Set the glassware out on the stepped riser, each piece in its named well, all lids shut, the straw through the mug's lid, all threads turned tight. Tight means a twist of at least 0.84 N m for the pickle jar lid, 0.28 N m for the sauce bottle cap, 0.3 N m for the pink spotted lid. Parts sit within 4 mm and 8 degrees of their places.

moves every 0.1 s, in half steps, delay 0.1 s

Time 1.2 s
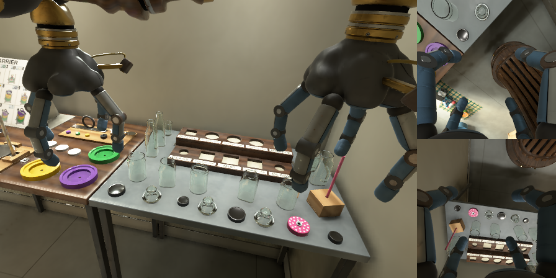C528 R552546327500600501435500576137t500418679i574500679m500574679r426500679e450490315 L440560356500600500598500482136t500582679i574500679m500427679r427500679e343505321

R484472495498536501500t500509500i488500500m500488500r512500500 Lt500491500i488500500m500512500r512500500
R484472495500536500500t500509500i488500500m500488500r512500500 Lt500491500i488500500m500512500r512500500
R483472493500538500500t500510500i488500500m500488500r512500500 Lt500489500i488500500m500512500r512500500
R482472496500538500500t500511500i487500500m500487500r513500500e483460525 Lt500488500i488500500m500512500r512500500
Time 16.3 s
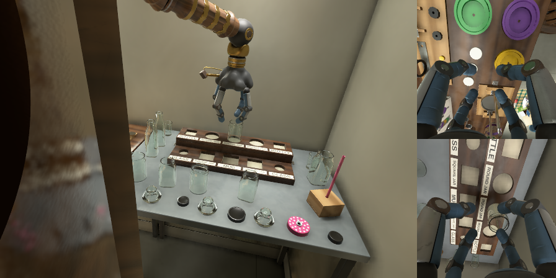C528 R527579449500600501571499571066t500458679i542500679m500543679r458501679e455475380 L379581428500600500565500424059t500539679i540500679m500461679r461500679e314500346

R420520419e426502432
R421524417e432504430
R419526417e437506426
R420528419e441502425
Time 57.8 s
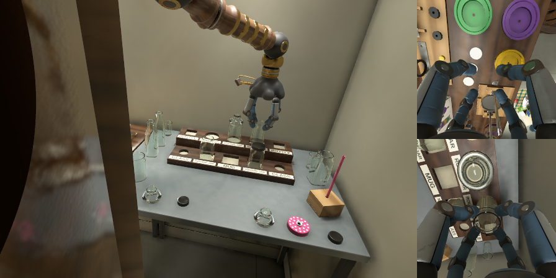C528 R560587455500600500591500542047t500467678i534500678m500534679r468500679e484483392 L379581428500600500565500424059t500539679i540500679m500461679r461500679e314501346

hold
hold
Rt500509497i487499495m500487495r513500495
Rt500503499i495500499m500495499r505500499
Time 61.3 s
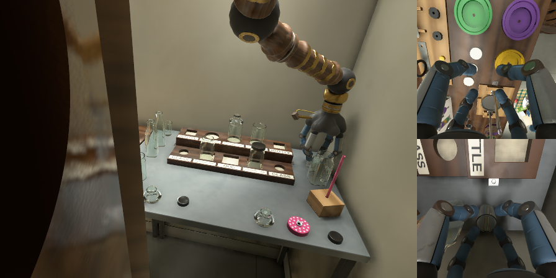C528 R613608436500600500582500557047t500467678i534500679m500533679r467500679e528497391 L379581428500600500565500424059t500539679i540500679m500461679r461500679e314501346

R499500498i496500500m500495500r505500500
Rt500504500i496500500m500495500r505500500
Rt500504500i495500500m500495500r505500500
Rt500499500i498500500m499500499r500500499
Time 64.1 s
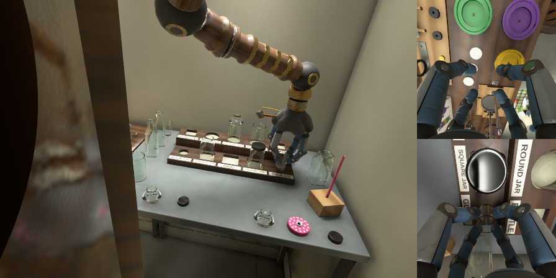C528 R578604425500600500582500557035t500472678i528499678m501526678r474500679e489496387 L379581428500600500566500424059t500539679i540500679m500461679r461500679e314500346

Rt500509496i487502494m498487494r514499493
hold
R501500497
Rt500507497i490501496m499490496r511499495
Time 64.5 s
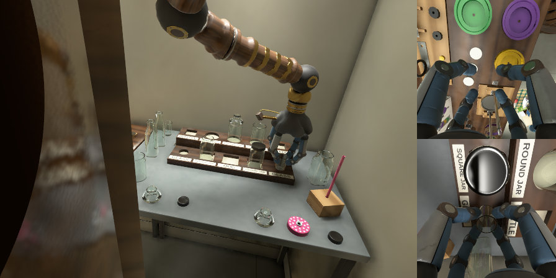C528 R578606425500600500582500557035t500472678i528500678m500526678r474500679e489497387 L379581428500600500565500424059t500539679i540500679m500461679r461500679e314500346

R501498497t500502499i497500499m500496499r504500499
Rt500499500i501500500m500501500r499500500
R501498497t500499500i501500500r499500500
Rt500498499i502500499m500502499r498500499
R502496499t500498499i502500499m500502499r498500499
R501492497t500494500i506500500m500507500r493500500
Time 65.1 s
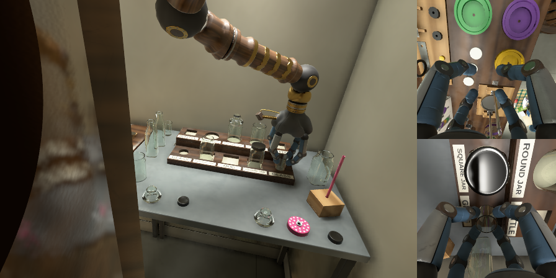C528 R578605425500600500582500557039t500470678i530500678m500528679r472500679e489497387 L379581428500600500565500424059t500539679i540500679m500461679r461500679e314500346

R500476494t500495501i505500501r493500500
R499460490i504500501m500506501
R493452479e477478506
R484456465e469478502
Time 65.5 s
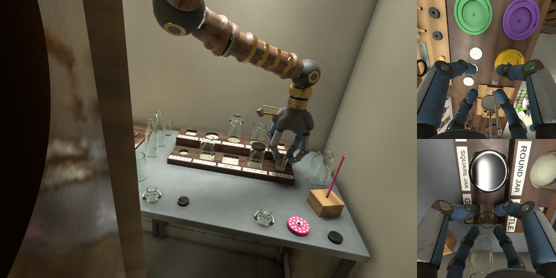C528 R578600424500600500582500557051t500465678i535500679m500535679r465500678e487495387 L379581428500600500565500424059t500539679i540500679m500461679r461500679e314500346

R479468450e463490491
R475482439e459498484
R468498422e454506475
R461508410e449512468
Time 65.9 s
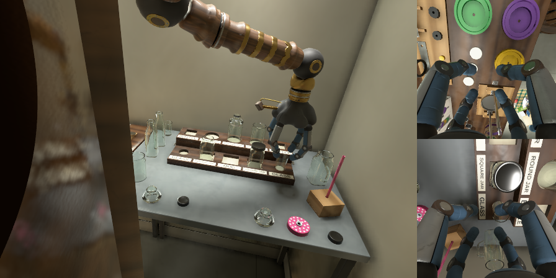C528 R573593415500600501582499557052t500464679i536500679m500536679r464500678e478492386 L379581428500600500566500424059t500539679i540500679m500461679r461500679e314501346

R455518399e447516463
R455528397e448518458
R455530397e451520455
R455532397e456518456
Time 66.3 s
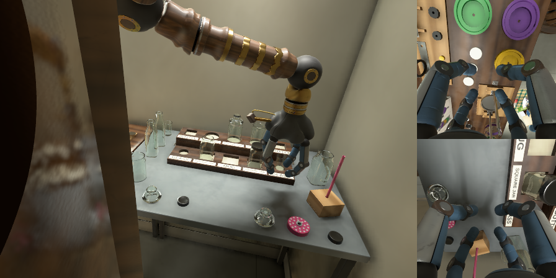C528 R565596397500600501582499557052t500464679i536500679m500536679r464500678e466495377 L379581428500600500565500424059t500539679i540500679m500461679r461500679e314501347

R455532399e458516457
R460530406e463514460
R468522424
R478516448
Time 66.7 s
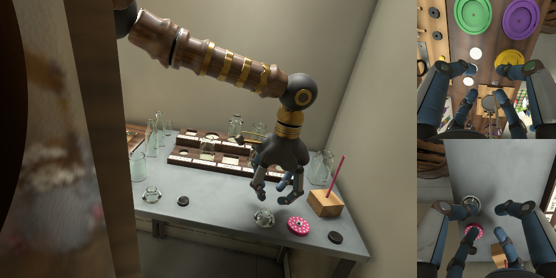C528 R554604372501600501582499557052t500464679i536500679m500536679r464500678e456499367 L379581428500600500565500424059t500539679i540500679m500461679r461500679e314501347

R489508474
R497502491
hold
R502500499
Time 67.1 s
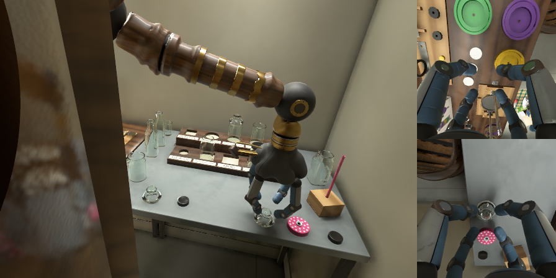C528 R551606365500600501582500557052t500464679i536500679m500536679r464500678e453500364 L379581428500600500565500424059t500539679i540500679m500461679r461500679e314500347

hold
hold
R501512497t500504500i495500500m500494500r504500500
R499526496
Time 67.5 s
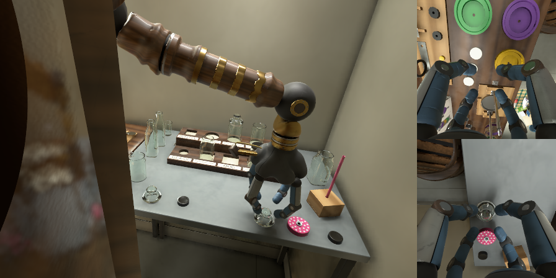C528 R551606366500600500582500557052t500464679i536500679m500536679r464500678e454500364 L379581428500600500565500424059t500539679i540500679m500461679r461500679e314501347

R499530496t500504500i495500500r504500500
R501528497t500504500i495500500m500494499r504500500
R501520497t500504500i495500500m500494500r504500500
R501512497t500504500i495500500r504500500
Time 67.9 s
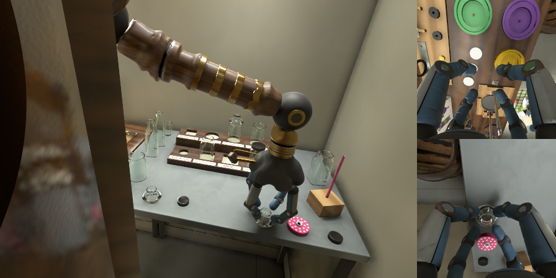C528 R550612365500600500582500557041t500469679i530500679m500530679r469500679e455503363 L379581428500600500565500424059t500539679i540500679m500461679r461500679e314500347

Rt500504500i495500500m500495500r504500500
Rt500504500i495500500m500494500r504500500
R502500499t500504500i495500500m500494500r504500500
Rt500499500i494500499m500499499r505500500
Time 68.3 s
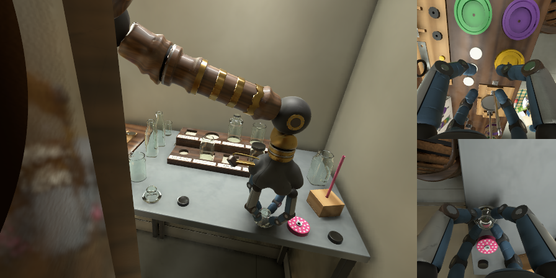C528 R550613365500600500582500557030t500474679i524500679m500524679r473500679e455503362 L379581428500600500565500424059t500539679i540500679m500461679r461500679e314500347

Rt500501499i498500499m500497498r501500499
R501498497t500507497i491500495m500489495r509501496
R502484499t500513494i483500490m500481490r517501491
R501464504t500516492i478500487m500477487r522500488
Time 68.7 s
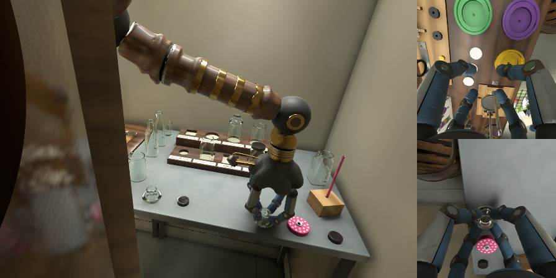C528 R550613365500600500582500557027t500475679i522500679m500522679r475500679e455503362 L379581428500600500565500424059t500539679i540500679m500461679r461500679e314501347

R503448522m500477487r521500488
R506438544
R510438573r520500489
R513446595e512456542
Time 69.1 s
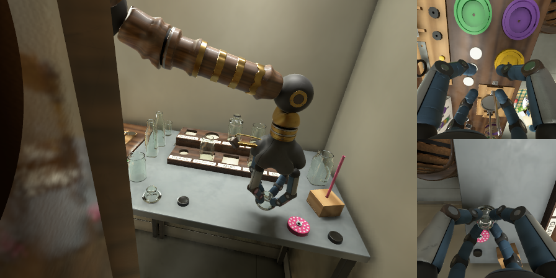C528 R551601373500600500582500557026t500476678i521500678m500521679r476500678e453498365 L379581428500600500565500424059t500539679i540500679m500461679r461500679e314500347

R515454607e520456546
R516456611e523460543
R514456611e523464539
R514456611e525466538
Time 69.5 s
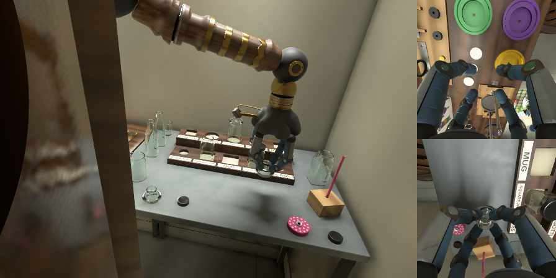C528 R554591396500600500582500557026t500476678i521500678m500521679r476500678e457489375 L379581428500600500565500424059t500539679i540500679m500461679r461500679e314500347

R514458611e530468539
R514458611e534468537
R514458611e537470536
R514458611e542472537
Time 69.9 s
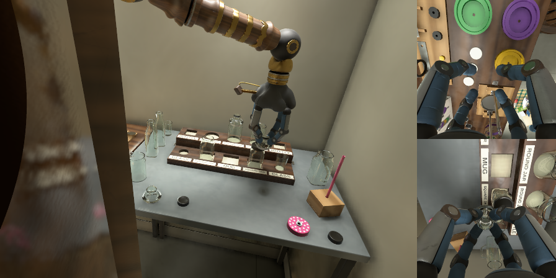C528 R556583418500600499582500557026t500476678i521500678m500521679r476500678e464482383 L379581428500600500566500424059t500539679i540500679m500461679r461500679e314500347

R514458611e546472535
R513462607e549474534
R512480593e549486528
R510498573e547500520
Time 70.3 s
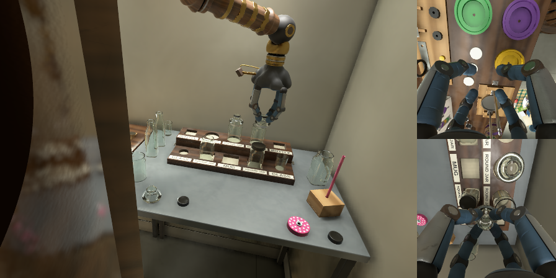C528 R559574446500600499582500557026t500476678i521500678m500521679r476500678e474475391 L379581428500600500565500424059t500539679i540500679m500461679r461500679e314500346

R507518546e537512511
R503530522e527516506
R502524506
hold
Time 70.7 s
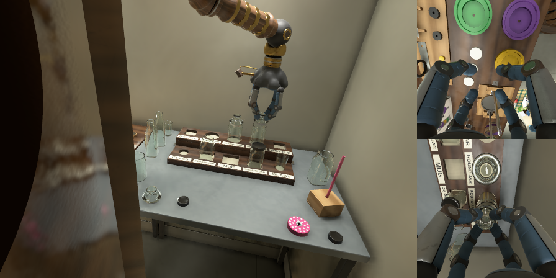C528 R560578455500600499582500557026t500476678i521500678m500521679r476500678e481476394 L379581428500600500565500424059t500539679i540500679m500461679r461500679e314500346

Ri480501489m500478488
hold
R501500497t500518490i476501486m500474485r524500486
R502506499t500525484i465500476m500464475r535500476
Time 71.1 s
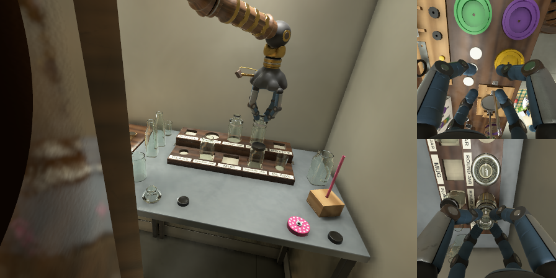C528 R560578455500600500582500557026t500476678i521500678m500521679r476500678e481477394 L379581428500600500565500424059t500539679i540500679m500461679r461500679e314500346

R504512501t500526484i464500475m500462474r536500475
R504516501t500526484
R504516499
R503518497
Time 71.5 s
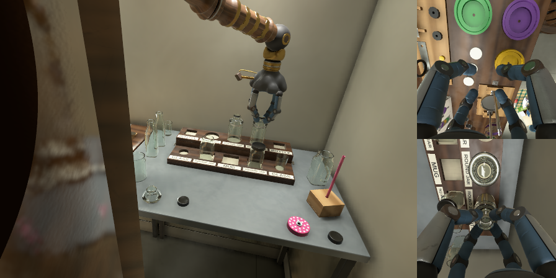C528 R561581456500600500582500557025t500477678i521500678m500521679r477500678e483478394 L379581428500600500565500424059t500539679i540500679m500461679r461500679e314500346

R501520497
R501528497
R501534497i463500474m500462473
R501534496
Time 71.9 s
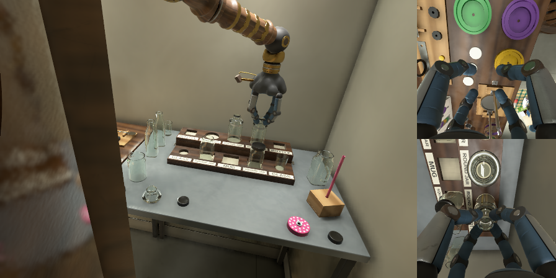C528 R561582456501600501582499557025t500477678i521500678m500521678r477500677e484480393 L379581427500600500565500424059t500539679i540500679m500461679r461500679e314500346

R501532496
R501520496
R501506496e501496502
R501498496
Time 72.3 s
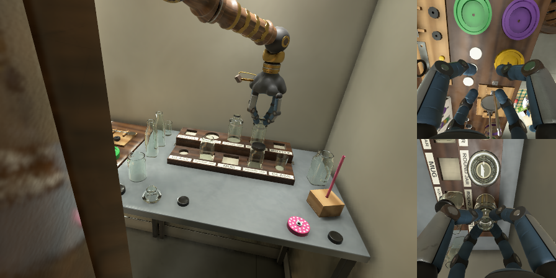C528 R561582456500600501582499557025t500477678i521500678m500521678r477500677e484480393 L379581428500600500565500424059t500539679i540500679m500461679r461500679e314501347

R499492496
hold
R501492496
hold
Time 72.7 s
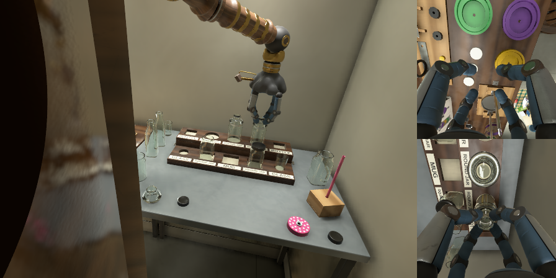C528 R560582456500600500582500557025t500477678i521500678m500521678r477500677e483479394 L379581428500600500566500424059t500539679i540500679m500461679r461500679e314501347

hold
hold
R501504497t500523486i466500477m500464476r533500479
R501508497t500520488i471500481m500469480r528500483
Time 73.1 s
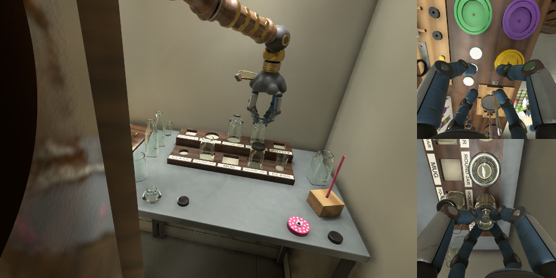C528 R560581456500600500582500557025t500477678i521500678m500521678r477500677e483478394 L379581428500600500566500424059t500539679i540500679m500461679r461500679e314500346

R501506497t500518490i474500484m500472483r525500485
Rt500516491i477500486m500475485r523500487
Rt500515493i478500488m500477487r521500489
Rt500514493i480500489m500478488r520500490
Rt500510495i485500492m500484492r515500493
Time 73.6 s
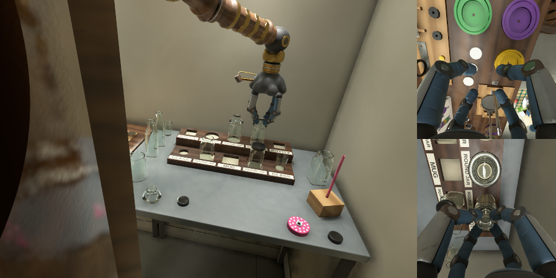C528 R560582456500600500582500557026t500476678i521499678m500521679r476499678e483479394 L379581428500600500565500424059t500539679i540500679m500461679r461500679e314500346

Rt500504498i495500497m500494497r505500497
R501502497t500500499i501500500m500501500r500500499
Rt500499500r499500500
Rt500499500i501500500m500501500r499500500
R501500497t500498500i502500500m500502500r498500500
R501494497t500494500i507500500m500507500r494500500
R497474497t500490500i511500500m500512499r490500500
R488456496t500494500m500510500r493501501
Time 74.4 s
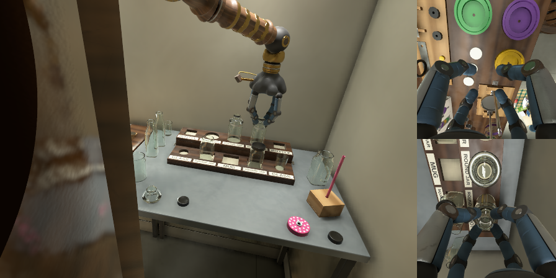C528 R560582456500600500582500557034t500472678i525499678m500525679r472499678e483479394 L379581428500600500565500424059t500539679i540500679m500461679r461500679e314500346

R472450492e470472499
R453454491e458472493
R429466490i501501500e443480481
R411480486e433488470
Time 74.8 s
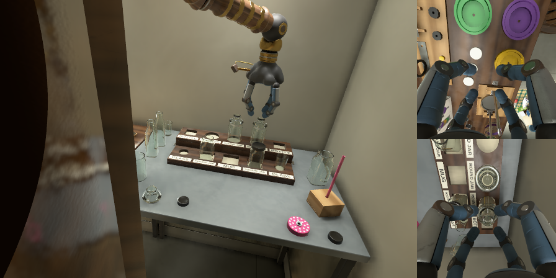C528 R554572455500600501582500557050t500465678i534499678m500534679r465500679e475473392 L379581428500600500566500424059t500539679i540500679m500461679r461500679e314501346

R395494483e426492462
R387504483e426498455
R384512482e428502450
R382514481e432502447
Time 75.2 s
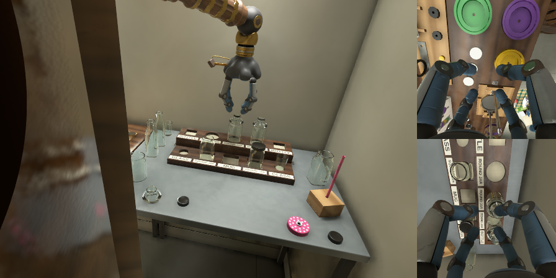C528 R535570452500600501582500557050t500465678i535500678m500535679r465500679e458471383 L379581428500600500566500424059t500539679i540500679m500461679r461500679e314501346

R382514481e439500449
R382512483e443498450
R384514482e447498448
R382514483e451500447
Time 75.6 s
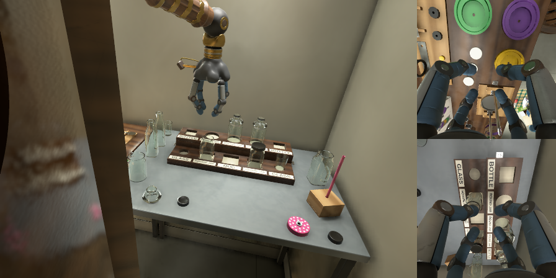C528 R506573448500600500582499557050t500465678i535500678m500535679r465500679e442470371 L379581428500600500565500424059t500539679i540500679m500461679r461500679e314500347

R382512483e455498448
R382512481e461498452
R384512482e466500455
R391512484e471500459
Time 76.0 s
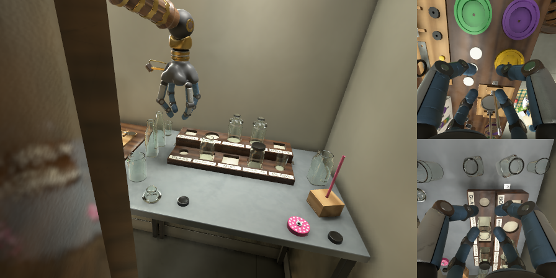C528 R479577445500600500582500557050t500465678i535500678m500535679r465500679e431470359 L379581428500600500565500424059t500539679i540500679m500461679r461500679e314500347

R413510487
R442506490
R472504492
hold
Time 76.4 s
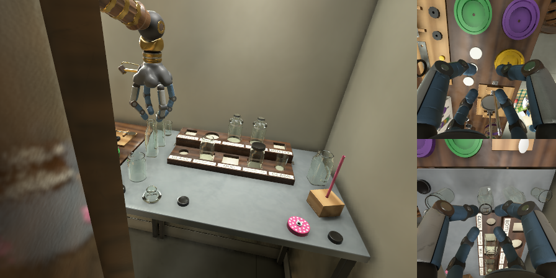C528 R460579442501600500582499557050t500465678i535500678m500535679r465500679e426470350 L379581428500600500565500424059t500539679i540500679m500461679r461500679e314500347

R501498497
hold
hold
hold
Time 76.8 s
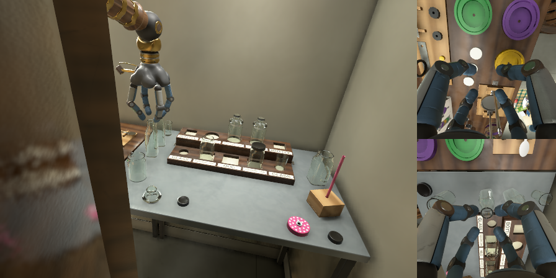C528 R459579442500600500582500557050t500465678i535500678m500535679r465500679e426470350 L379581428500600500565500424059t500539679i540500679m500461679r461500679e314500347

R496498499
R488498502
hold
hold
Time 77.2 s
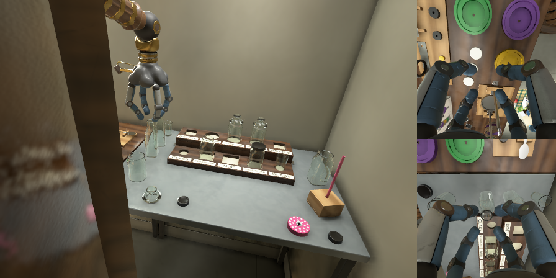C528 R457579442500600500582500557050t500465678i535500678m500535679r465500679e426470350 L379581428500600500566500424059t500539679i540500679m500461679r461500679e314500347

hold
R501512497t500504500i496500500m500495500r505500500
R501526497
R503532497t500504500i496500500m500495500r505500500
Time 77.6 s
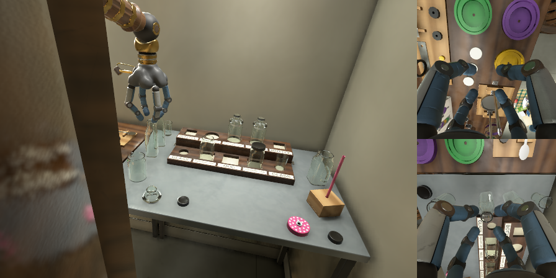C528 R457580442500600500582500557048t500466678i534500678m500534679r466500679e426471350 L379581428500600500565500424059t500539679i540500679m500461679r461500679e314500347

R504528499t500504500i496500500m500495500r505500500
R503520497t500504500i496500500m500495500r505500500e510510511
R501512497t500504500i496500500m500495500r505500500
Rt500504501i496500501m500494500r506500500
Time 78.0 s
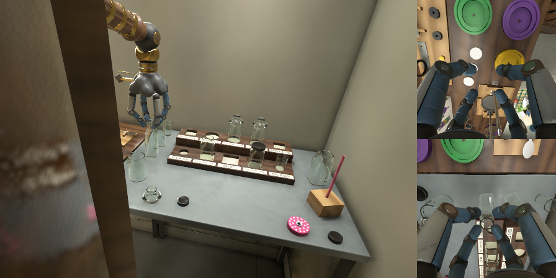C528 R457587442500600500582500557035t500473678i528500679m500527679r473500679e428474351 L379581428500600500565500424059t500539679i540500679m500461679r461500679e314500347

Rt500504501i496500501m500494500r506500500
Rt500505500i495500500m500494500r506500500
Rt500506499i493500499m500497499r506500499
Rt500501499i493500499m500499499r501500499
R501496497t500505497i493500496m500491495r508500495
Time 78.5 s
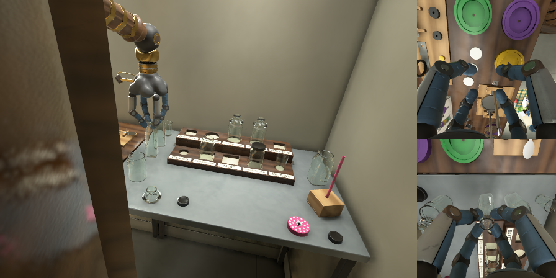C528 R457587442500600500582500557025t500477680i524500680m500522680r478500680e428474351 L379581428500600500565500424059t500539679i540500679m500461679r461500679e314500347

R501482497t500509495i487499493m500484492r515499492
R502462499t500510495
R504432499t500510495i487500493m499485493r515500493
R506408498e486452503
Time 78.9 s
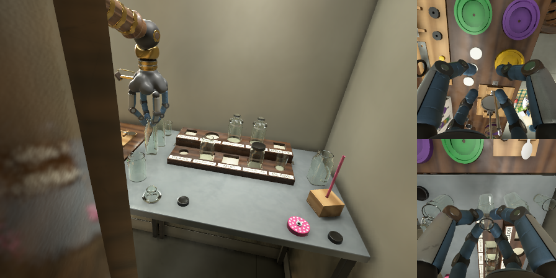C528 R457585442500600500582500557024t500478679i522500679m500521679r479500679e427472350 L379581428500600500565500424059t500539679i540500679m500461679r461500679e314500347

R507394502t500511495i485501492m499484492r516500492e487442506
R513392506t500512493i483501490m499482490r518500490e490440508
R520400508497502499500t500513493i482500490m499481489r519500489e496446512
R523410513e505458521
